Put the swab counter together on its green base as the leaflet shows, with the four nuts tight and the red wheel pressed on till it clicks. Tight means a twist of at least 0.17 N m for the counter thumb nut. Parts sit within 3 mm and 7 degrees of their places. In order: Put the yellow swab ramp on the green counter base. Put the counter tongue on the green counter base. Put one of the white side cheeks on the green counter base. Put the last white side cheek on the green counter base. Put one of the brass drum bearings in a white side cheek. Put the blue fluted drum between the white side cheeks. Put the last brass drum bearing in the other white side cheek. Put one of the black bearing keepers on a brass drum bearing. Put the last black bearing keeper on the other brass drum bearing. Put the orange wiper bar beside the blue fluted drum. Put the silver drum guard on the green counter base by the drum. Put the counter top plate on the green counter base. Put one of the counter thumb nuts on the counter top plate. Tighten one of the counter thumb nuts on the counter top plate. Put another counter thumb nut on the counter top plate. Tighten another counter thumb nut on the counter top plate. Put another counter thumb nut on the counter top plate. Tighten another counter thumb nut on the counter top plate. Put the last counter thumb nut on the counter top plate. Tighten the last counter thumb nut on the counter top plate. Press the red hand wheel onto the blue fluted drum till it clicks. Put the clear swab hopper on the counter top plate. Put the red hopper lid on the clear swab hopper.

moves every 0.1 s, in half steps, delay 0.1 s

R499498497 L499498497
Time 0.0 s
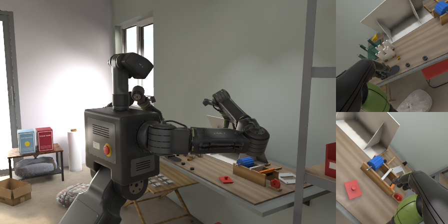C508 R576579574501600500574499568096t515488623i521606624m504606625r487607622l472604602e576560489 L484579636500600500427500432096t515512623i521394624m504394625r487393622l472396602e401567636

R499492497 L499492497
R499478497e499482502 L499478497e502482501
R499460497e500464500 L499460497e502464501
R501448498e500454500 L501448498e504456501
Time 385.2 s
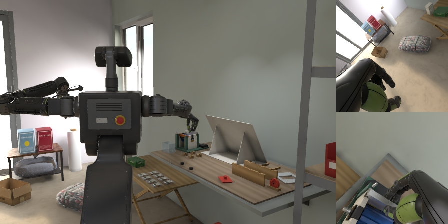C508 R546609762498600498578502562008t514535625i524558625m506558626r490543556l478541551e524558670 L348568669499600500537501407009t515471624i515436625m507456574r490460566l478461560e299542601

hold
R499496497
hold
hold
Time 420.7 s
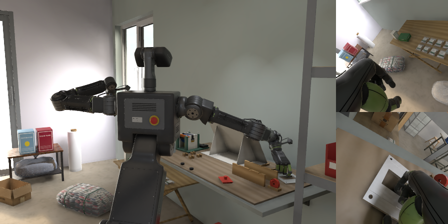C508 R659641621500600500518500402033t516513609i516580610m506544574r490540566l479539559e607573590 L417568694500600501510501400009t515471624i515436625m507456574r490460566l478461560e351542643

Rt500506499i501494498m500500497r500500498l500500498
Rt500501499i500499499m499500500r500499500l500499500
Rm500500501
Rr500500501l500500501
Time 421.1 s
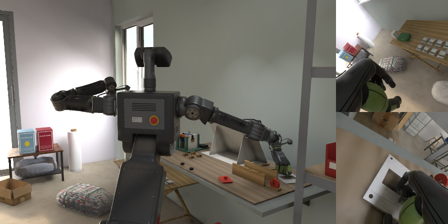C508 R659642621500600500518500402028t516517608i516576608m506544573r490540565l479539558e607573590 L417568694500600501510501400009t515471624i515436625m507456574r490460566l478461560e351542643

R500500500
R500502500i500501501
Rt501499500i500501501
hold
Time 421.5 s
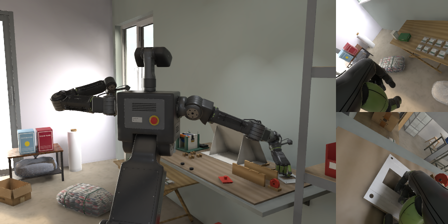C508 R659642621500600500518500402029t515516607i516577607m506544575r490540566l479539559e607573591 L417568694500600501510501400009t515471624i515436625m507456574r490460566l478461560e351542643

Ri500502501
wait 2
Rt501505500i500496501
hold
Rt500503500i500495501
Ri500498500
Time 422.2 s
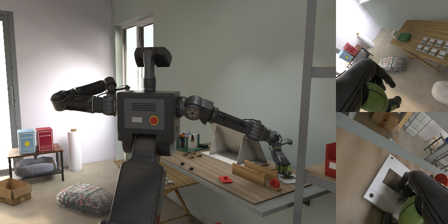C508 R659642620500600500518500402027t516518607i516575608m506544575r490540566l479539559e607573591 L417568694500600501510501400009t515471624i515436625m507456574r490460566l478461560e351542643

Rt500509498i501491498m500500497r500500498l500500498
Rt501516495i502485494r500500497
Rt502520494i503482493m500500497l501500497
Rm500500497r500500497
Ri503481493m500500497r500500497l501501498
Rm500500497l501501498
